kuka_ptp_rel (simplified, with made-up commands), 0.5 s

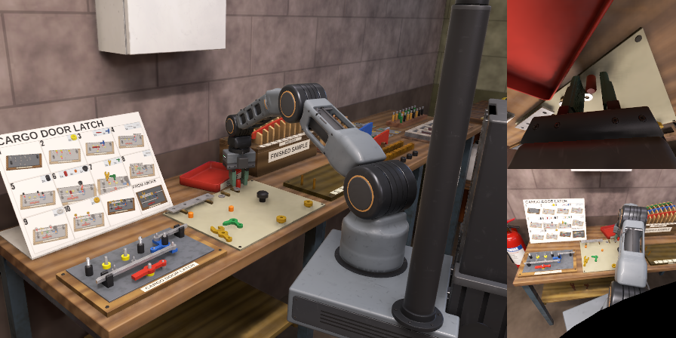R joints 33 59 60 0 62 12, 561 -330 24, 0 0 -100, -71 -71 0, 28. Torso joints 510. Base. Camera -83 941 562, 40 -86 -33, -90 -43 3

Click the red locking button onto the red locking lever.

PTP_REL {A1 0.01, A2 0.03, A3 -0.01, A4 0.00, A5 -0.03, A6 -0.24}
GRIP(0.2)
